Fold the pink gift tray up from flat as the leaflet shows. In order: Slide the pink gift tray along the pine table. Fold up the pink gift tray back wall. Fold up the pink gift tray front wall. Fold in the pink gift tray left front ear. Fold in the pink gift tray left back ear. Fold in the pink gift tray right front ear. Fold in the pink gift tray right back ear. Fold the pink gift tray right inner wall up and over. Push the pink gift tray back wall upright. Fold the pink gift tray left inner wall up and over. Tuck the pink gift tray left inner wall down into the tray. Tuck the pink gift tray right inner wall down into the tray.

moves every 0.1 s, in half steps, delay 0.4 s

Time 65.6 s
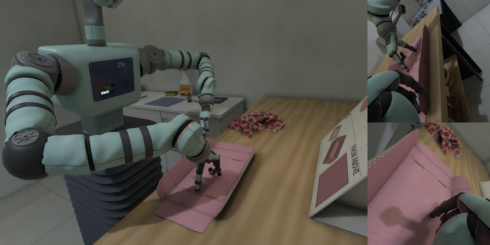C519 R512592377499600499573501569058t513490603i513584605m505537562e429542335 L516588444499600493511507599043t513498600i513422601m505463563e523525540

L522480440
L501482437
L483488442
L471494454i500500499
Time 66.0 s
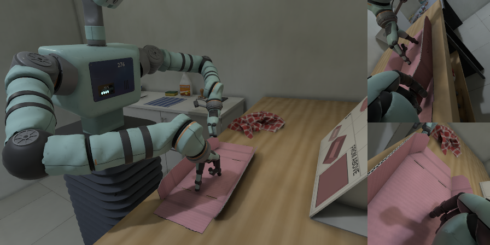C519 R512592377499600499573501569058t513490603i513584605m505537562e429542335 L524589437499600493511507599043t513499600i513423601m505463563e526528533

L463500465
L457502472
L459504480
L462508489500500500500
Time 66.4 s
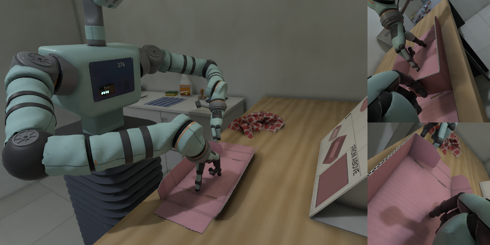C519 R512592377499600499573501569058t513490603i513584605m505537562e429542335 L522587424499600493511507599043t513499600i512423600m505463563e530533522

L467508497
Ri500489502 L474506502
L490490499i501499501
L511462492
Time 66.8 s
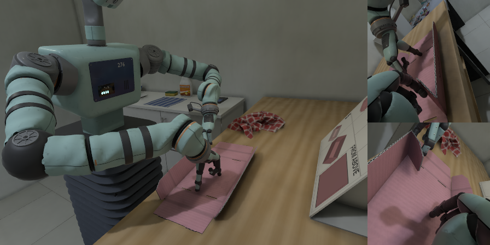C519 R512592377499600499573501568058t513490603i513584605m505537562e429542335 L514589420500600493511507599043t513499600i512423600m505463563e530539517

L531442489500498500500
L542436496500494500500i500501500
L555446500500492500500
L570472498500494500500
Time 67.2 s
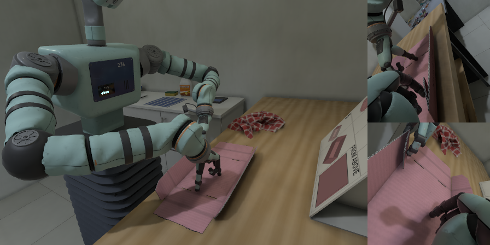C519 R512592377499600499573501568058t513490603i513584605m505537562e429542335 L512586419500600493511507599043t513499600i513422600m505463563e531538517

L580490496500494500500
Ri500489502 L582494496500494500500
L582496496500494500500
L583498498502494500500
